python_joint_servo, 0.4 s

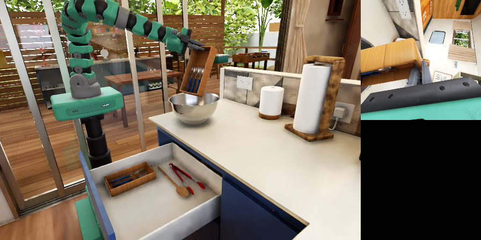R joints -58 4 29 28 23 -7 -6, 502 501 645, 54 77 -34, -7 44 89, 7. Torso joints 404. Camera 1337 -171 689, -79 49 -37, 55 84 -5
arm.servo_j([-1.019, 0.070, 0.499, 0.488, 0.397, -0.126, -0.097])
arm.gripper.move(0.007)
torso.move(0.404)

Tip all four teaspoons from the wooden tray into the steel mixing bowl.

arm.servo_j([-0.922, 0.083, 0.640, 0.525, -0.241, -0.163, 0.348])
arm.gripper.move(0.000)
torso.move(0.403)
